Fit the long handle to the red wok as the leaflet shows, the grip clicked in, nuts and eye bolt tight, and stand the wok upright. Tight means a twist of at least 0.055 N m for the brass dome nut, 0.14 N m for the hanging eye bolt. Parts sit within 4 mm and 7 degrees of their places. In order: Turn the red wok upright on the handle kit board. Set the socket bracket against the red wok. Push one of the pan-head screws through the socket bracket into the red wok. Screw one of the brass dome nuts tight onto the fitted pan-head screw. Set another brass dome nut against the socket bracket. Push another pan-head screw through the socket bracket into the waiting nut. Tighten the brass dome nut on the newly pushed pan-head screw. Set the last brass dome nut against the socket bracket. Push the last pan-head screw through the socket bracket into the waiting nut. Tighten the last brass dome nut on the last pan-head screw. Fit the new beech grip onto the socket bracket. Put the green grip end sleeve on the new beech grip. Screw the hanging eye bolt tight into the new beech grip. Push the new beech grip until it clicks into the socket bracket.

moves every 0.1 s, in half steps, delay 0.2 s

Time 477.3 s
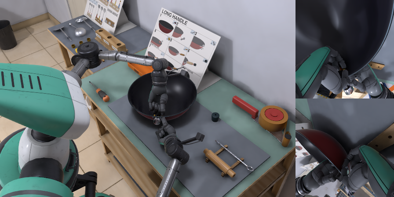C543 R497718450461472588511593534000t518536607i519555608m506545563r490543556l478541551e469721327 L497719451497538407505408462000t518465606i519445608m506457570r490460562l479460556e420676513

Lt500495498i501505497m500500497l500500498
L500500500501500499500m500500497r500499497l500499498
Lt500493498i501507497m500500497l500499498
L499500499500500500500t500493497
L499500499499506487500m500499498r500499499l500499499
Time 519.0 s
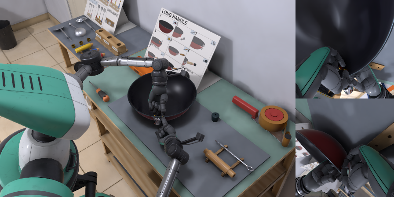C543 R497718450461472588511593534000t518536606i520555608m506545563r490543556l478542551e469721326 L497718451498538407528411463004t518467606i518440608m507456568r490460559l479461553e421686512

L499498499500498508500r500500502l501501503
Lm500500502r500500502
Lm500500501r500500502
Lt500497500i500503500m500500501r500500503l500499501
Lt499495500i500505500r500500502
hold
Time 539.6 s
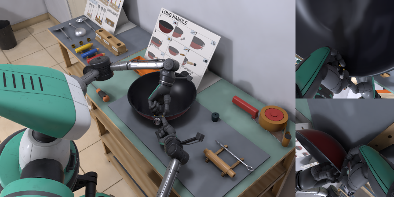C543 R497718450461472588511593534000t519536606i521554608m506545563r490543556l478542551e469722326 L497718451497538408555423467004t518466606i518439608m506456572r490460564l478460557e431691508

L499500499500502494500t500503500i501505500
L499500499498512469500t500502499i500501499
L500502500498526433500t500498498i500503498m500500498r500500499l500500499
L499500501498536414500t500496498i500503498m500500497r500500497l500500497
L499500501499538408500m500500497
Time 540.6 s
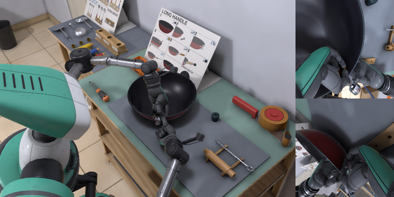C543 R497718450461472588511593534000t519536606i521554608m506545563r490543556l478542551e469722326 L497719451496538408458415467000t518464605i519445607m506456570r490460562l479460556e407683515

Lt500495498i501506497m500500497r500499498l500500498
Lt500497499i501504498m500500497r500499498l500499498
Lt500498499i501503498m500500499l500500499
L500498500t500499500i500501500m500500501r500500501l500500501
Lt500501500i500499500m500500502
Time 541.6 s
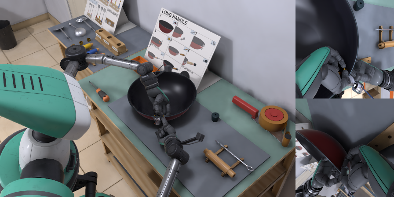C543 R497718450461472588511593534000t519536606i521554608m506545563r490543556l478542551e469722326 L497719451497538408448421469002t518467606i519443608m507456567r490459560l478459554e404680515

L497500500500496511500t500498500
L497498500500482544500
L499496499502468575500i499498500m500500501r500501501l500500501e570540489
L500498500502464589500t500500499m500500504r500501503l500500502
L499496499501464592500t500501500m500500505r500501504
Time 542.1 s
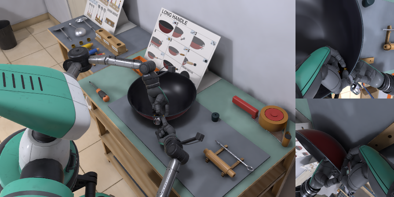C543 R496718450461472588511593534000t519536606i521554608m506545563r490543556l478542551e469722326 L497719451497537407469412465002t518466606i519442608m507456567r490459560l478459554e407683515

L497498497503464593500i500499500m500500502r500500504l500500502
L500496497503468582500m500500502
L500498497503482547500m500500502r500500502l500500502
L499498499501494516500l501502503
L497498500500500503500m500500502
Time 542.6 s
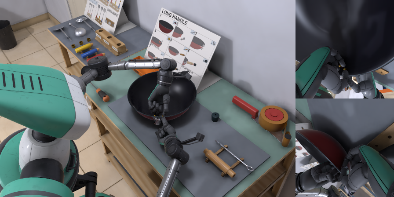C543 R497719450461472588511593534000t519536606i521554608m506545563r490543556l478542551e469721326 L497718451498538407551421466004t518467606i518439608m507456572r490460565l478459557e430692508

Ll500501501
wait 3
Lt500498501i500503500m499500501
Lt500495501i500505500
L499500499t500496500
Lt500499500i501506500
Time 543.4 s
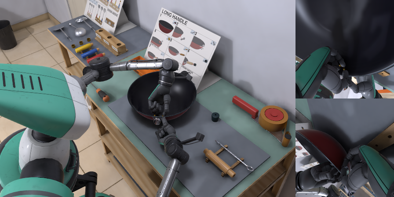C543 R497718450461472588511593534000t519536606i521554608m506545563r490543556l478542551e469721326 L497718451497538407552421466002t518466606i518440608m506457574r490460566l478461559e430692508

Lt500503499i501506499
Lt500502499i500501499
Lt500497497i500503497m500500499r500499499
Lt501492496i501505496m500500497r500500497l501499497
Li501507496
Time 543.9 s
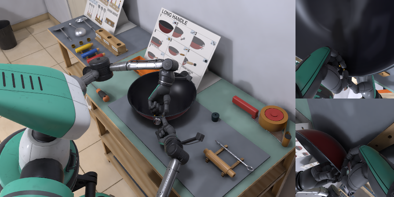C543 R497718450461472588511593534000t519536606i521554608m506545563r490543556l478542551e469721326 L497718451497538407552421466000t517466606i519445608m506457574r490460565l478461559e430692508

Lm500500497r500500497
L500498500500502494500t501496499i501505498m500500497r500500497l500500498
L500500500500514462500t501497499i501504498m500500497l500500498
L500500500498528428500t500497499m500500497r500500497l500500498
L499500501498536411500t500496499m500500497r500500497l500499498
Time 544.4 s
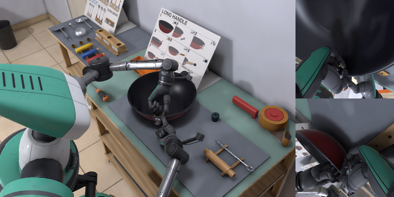C543 R497718450461472588511593534000t519536606i521554608m506545563r490543556l478542551e469721326 L497718450497538407547419466000t518464606i519445608m506456570r491460561l479460555e430692508

L499500501499538408500t500495498i501505497m500500497l500499498
L500500500499538408500t500494497i501506497m500500497r499499498l500499498
L500500500498534414500t500493497m500500497l500499498
L500500500499520446500t500492496i501508496m500499498
L500498500501506480500t501491496r500499499
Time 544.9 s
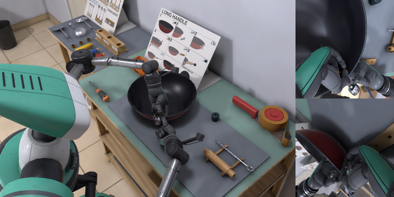C543 R497719450461472588511593534000t519536606i521554608m506545563r490543556l478542551e469721326 L497719451497538408463414466000t518464606i519445607m506456565r490460557l478459552e410685514

Lt501493496i501507496m500499499
L499500499500500500500t501496498i501505498r500498499
Lt501497498i501504498
Lt500497498
Lt500497499i501503499
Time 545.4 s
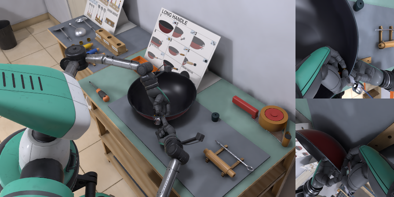C543 R497719450461472588511593534000t519536606i521554608m506545563r490543556l478542551e469721326 L497719451497538408447421469000t518464606i519445608m506455563r490458556l478458551e404680515

L500498500t500499500i500501500
Lt500501500i500499500
hold
Lt500502500i499498500
Lt500503500i499497500
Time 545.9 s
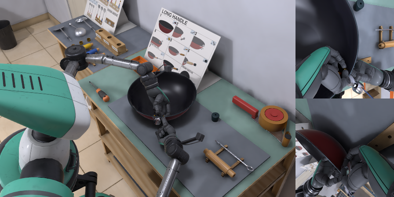C543 R497718450461472588511593534000t519536606i521554608m506545563r490543556l478542551e469721326 L497719451497538408448421469000t518465606i519445608m506455563r490457556l478458551e404680515

hold
Lt500501500
L497500500500498506500t500499500
L497498500500484538500
L499496499501470571500e565542491
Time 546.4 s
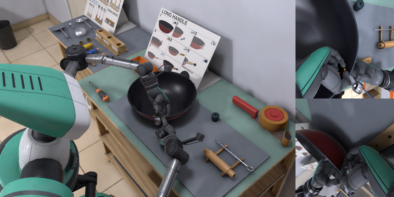C543 R497718450461472588511593534000t519536606i521554608m506545563r490543556l478542551e469721326 L497719451497538408449420469005t518468606i518442608m506455563r490457556l478458551e404680515

L500498500503464588500i500498500m500501505r500500503l500500502
L499498499503464593500m500502507r500501504l501502505
L499498499503464593500m500502508r500503505l500501503
L500496497502466586500m500500506r500502506l501502505e579518470
L500496497503478555500m500500502l500501504
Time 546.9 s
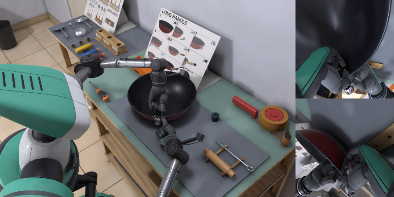C543 R497718450461472588511593534000t519536606i521554608m506545563r490543556l478542551e469721326 L497718451498537407519409463004t518467606i518440608m506457568r490458559l478459554e420689512

L499498499m500500502r500499503
Lm500499502r500500502l500500502
Lm500499502
L500498500499500501500
hold
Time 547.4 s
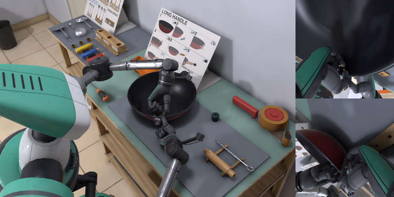C543 R497718450461472588511593534000t519536606i521554608m506545563r490543556l478542551e469721326 L497718451497538408552421466004t518467606i518439608m506457573r490460565l478461559e430692508

L499500499500500500500t500496500i500504500
Lt500495500i500505500
hold
Lt500502500i501505500
Li501505500
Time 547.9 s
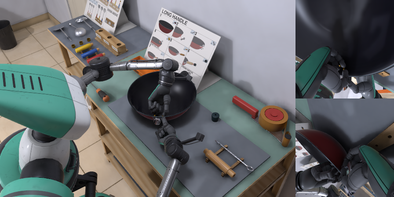C543 R497718450461472588511593534000t519536606i521554608m506545563r490543556l478542551e469721326 L497718451497538407552422466000t518464606i518443608m506456574r490460566l478461559e430692508

Lt500501499i500501499
Lt500495497i500503497m500500499r500500499l501500499
Lt501491496i501505496m500500497r500500497l501500497
Lt501491496i501507496
Lm500500497r500500497
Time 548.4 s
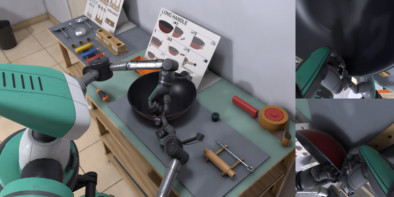C543 R497718450461472588511593534000t519536606i521554608m506545563r490543556l478542551e469721326 L497718451497538407552422466000t518465605i519445607m506456573r490460565l479461559e430692508

L500498500500506486500t501495498i501505498m500500497r500500497l501500498
L500500500499520452500t501496499i501503499m500500497l501500498
L497502500498532422500m500500497r500500497l500500498
L497500500497536409500i500504498m500500497l500500498
L500500500499538408500t500495497i500505497m500500497r500499497l500500498
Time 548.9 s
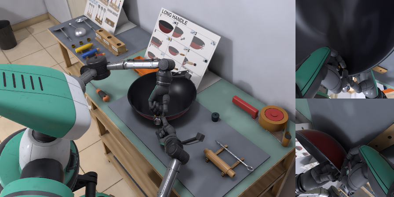C543 R497719450461472588511593534000t519536606i521554608m506545563r490543556l478542551e469721326 L497718451497538407529412463000t518464606i519445608m506456568r490460561l479461555e427691509

L501500499499538408500t500493497i501506497m500500497l500499498
L501500499498530422500t500492496
L499500499500516456500i501507497m500499498r499499499l500499499
Lt501491495i501508496l500499499
L499500499499500499500r500499499
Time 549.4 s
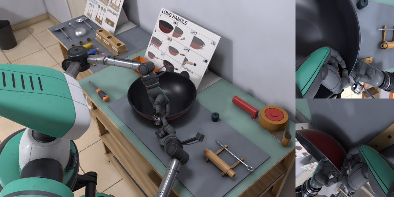C543 R497718450461472588511593534000t519536606i521554608m506545563r490543556l478542551e469721326 L497719451497538408450420468000t518464606i519445607m506456564r490459557l479460552e406682515

Lr500499499l500499499
hold
Lt501494497i501505497
Lt500499500i500501500
Lt500501500i500499500r500501501l500501501
L500498500t500502500i500498500
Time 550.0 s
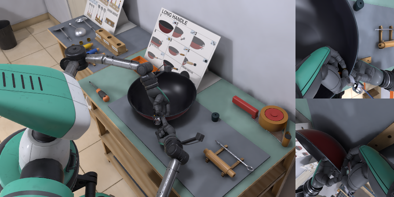C543 R497719450461472588511593534000t519536606i521554608m506545563r490543556l478542551e469721326 L497719451497538408448421469000t518464606i519445607m506455563r490458556l478458551e404680515

Lt500502500i500498500
Lt500503500i500497500
Li499497500m500500501
Lt499500500i499497500m500501505r500500503l500500502
L497500500500494514500t500499500m500500506l501501503
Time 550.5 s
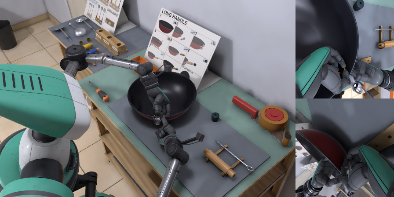C543 R497718450461472588511593534000t519536606i521554608m506545563r490543556l478542551e469721326 L497719451497538408448421469003t518467606i519443608m506455563r490459557l478459552e404680515

L497498500501480548500m500500506r500499505
L499496499502468578500m500501506r500501505l501502503e574546488
L501498499503464591500r500501505l501502503
L500498497503462593500
L497498497503462593500m500500502r500500502l500500502
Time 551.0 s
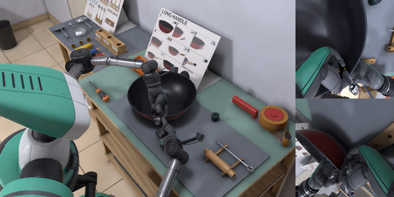C543 R497718450461472588511593534000t520536606i521554608m506545563r490543556l478542551e469721326 L497719451497537407479409464004t518467606i518440608m506456571r490459562l479461555e412686514

L499496499502470578500
L499496499502484542500
L499498499l500499501
L499498499500500503500
hold
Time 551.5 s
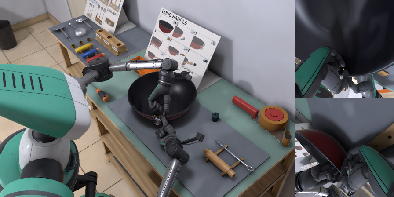C543 R497719450461472588511593534000t519536606i521554608m506545563r490543556l478542551e469721326 L497718451498538408551421466004t518467606i518440608m507457574r490460566l479462559e430693508

hold
Lt500496500i501504500
Lt500495500i501505500
L499500499
Lt500502500i500505500
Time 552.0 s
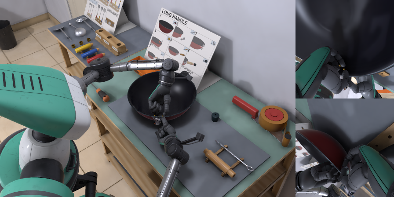C543 R497718450461472588511593534000t519536606i521554608m506545563r490543556l478542551e469721326 L497718451497538407552422466003t518466606i518440608m507457574r490460566l478461559e431693507

Lt500502499i500501499
Lt501497497i501504497m500500498r500500498l500500499
Lt501492496i501506496m500500497r500500497l501500497
Lm500500497
Li501505498m500500497r500500497l501499497
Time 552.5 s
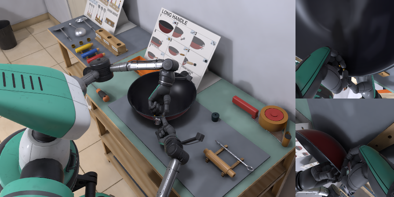C543 R497718450461472588511593534000t520536606i521554608m506545563r490543556l478542551e469721326 L497718450497538407552422466000t518465605i519445607m507457573r490460565l478461559e431693507

Lt500496499i500503499m500500497r500500497
L497498500500506486500m500500497l500500498
L499500501499520452500m500500497r500500497l500500498
L500502500498532422500m500500497l500500498
L499502499497536409500t501495497i501504498m500500497r500499497l500499498
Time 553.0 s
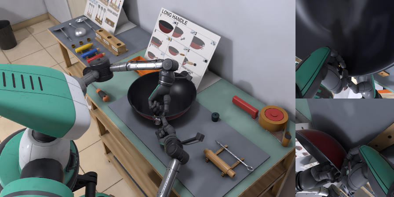C543 R497719450461472588511593534000t519536606i521554608m506545563r490543556l478542551e469721326 L497718451497538408544418465000t517464606i519445607m507457568r490460561l479460555e427692509

L499502499497538407500t501494497i501505498m500500497l500499498
L500502500499538408500t501493496m500499498
L500500500500532421500t501492496i501506497m500499498r499499499l500499499
L499500499500516456500t501491495i501507496l500499499
Lm500499499r500499499
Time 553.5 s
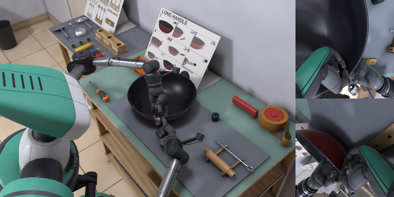C543 R497719450461472588511593534000t519536606i521554608m506545563r490543556l478542551e469721326 L497719451496538408459415467000t518465606i519445607m507456564r490459557l478459552e406682515

L499500499499500499500r500499499
Rt502509495i500493497
hold
Lt500494497i501505498
Lt500499500i500501500
